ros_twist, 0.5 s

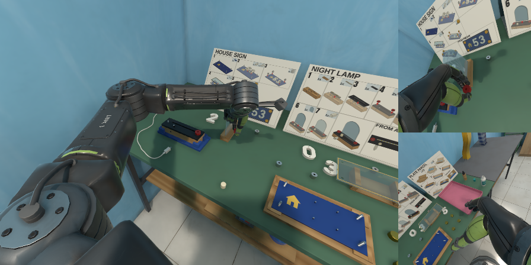R 323 -365 1108, 56 52 -65, 46 -84 -27, 96, tips 15 -12 123, 21 106 124, 4 106 125, -13 107 122, -28 104 102. L 555 249 894, 0 0 -100, -84 -54 0, 16, tips 15 -30 124, 24 -62 126, 6 -61 125, -10 -40 59, -21 -39 54. Base. Head 39 41. Camera 86 52 1311, 59 47 -66, 63 -78 0

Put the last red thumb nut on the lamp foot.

right_twist: {linear: {x: 0.001, y: 0.000, z: 0.000}, angular: {x: 0.00, y: 0.00, z: 0.00}}
right_gripper: {position: 0.096}
right_thumb: {thumb_x: 0.000, thumb_y: 0.000, thumb_z: 0.000}
right_index: {index_x: 0.000, index_y: 0.000, index_z: 0.000}
right_middle: {middle_x: 0.000, middle_y: 0.000, middle_z: 0.000}
right_ring: {ring_x: 0.000, ring_y: 0.000, ring_z: 0.000}
right_little: {little_x: 0.000, little_y: 0.000, little_z: 0.000}
left_twist: {linear: {x: -0.021, y: 0.086, z: 0.080}, angular: {x: 0.00, y: 0.01, z: 0.68}}
left_gripper: {position: 0.002}
left_thumb: {thumb_x: 0.000, thumb_y: 0.000, thumb_z: 0.000}
left_index: {index_x: 0.000, index_y: 0.000, index_z: 0.000}
left_middle: {middle_x: 0.000, middle_y: 0.000, middle_z: 0.000}
left_ring: {ring_x: -0.002, ring_y: -0.003, ring_z: -0.003}
left_little: {little_x: -0.001, little_y: -0.002, little_z: -0.003}
cmd_vel: {linear: {x: 0.000, y: 0.000}, angular: {z: 0.000}}
head: {pan: 0.00, tilt: 0.00}
